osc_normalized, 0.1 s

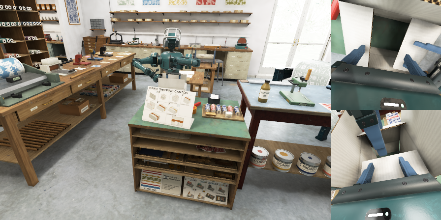R 558 23 203, 2 87 -50, 100 -2 0, 70. L 559 107 230, 2 2 -100, -2 -100 -2, 110. Base. Camera 2348 365 786, -88 -17 -44, -19 98 1

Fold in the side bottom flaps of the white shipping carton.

[-0.003, -0.011, -0.006, 0.000, 0.000, 0.000, -0.27, -0.001, -0.010, -0.071, -0.003, 0.010, 0.003, -1.00, 0.000, 0.000, 0.000]
